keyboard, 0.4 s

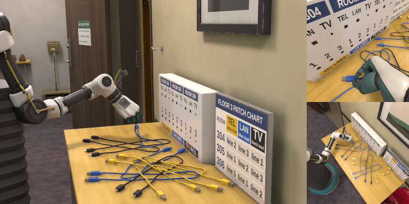R -75 418 1757, 27 76 60, 72 26 -65, 0, tips 16 36 124, 16 57 125, 7 45 63, -10 43 56, -22 42 51. Base. Camera 496, 0 19 98, 100 2 0

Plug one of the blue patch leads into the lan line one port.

> d20 r1 s22 i4 e15 j1
